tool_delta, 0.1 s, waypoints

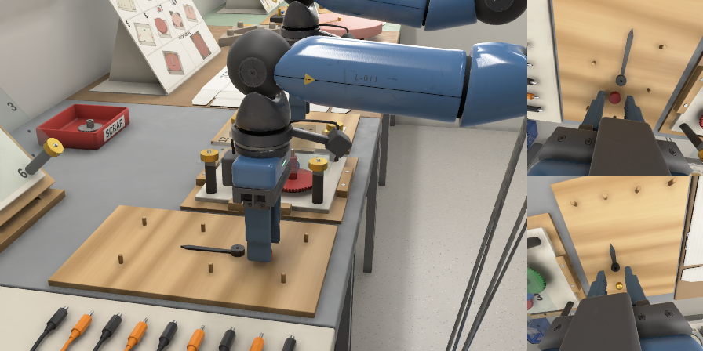R 60 387 1166, 0 100 0, 22 0 98, 34. L -6 408 721, 0 100 0, 23 0 97, 38. Base. Camera 440, -1 40 91, 100 1 0

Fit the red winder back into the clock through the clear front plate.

R500500500499501501500 L500500509500500500500 B500500500
